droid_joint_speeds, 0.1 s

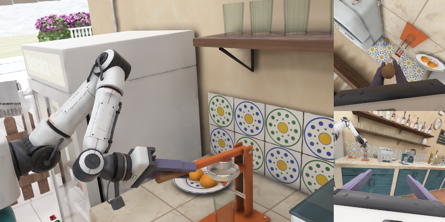R joints 13 54 11 78 -46 88 -76, 476 -352 1062, 34 94 -7, 94 -34 0, 128. L joints -15 134 9 139 -117 105 9, 354 522 1136, 22 92 -33, -69 -10 -72, 28. Torso joints 368. Camera 920 68 1536, -77 56 -30, 60 79 -9

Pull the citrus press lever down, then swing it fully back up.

[0.01, 0.00, -0.01, 0.00, -0.01, 0.00, 0.00, 0.00, 0.79, -0.32, -0.09, -0.18, 0.19, -0.13, -0.29, 1.00, 0.001]
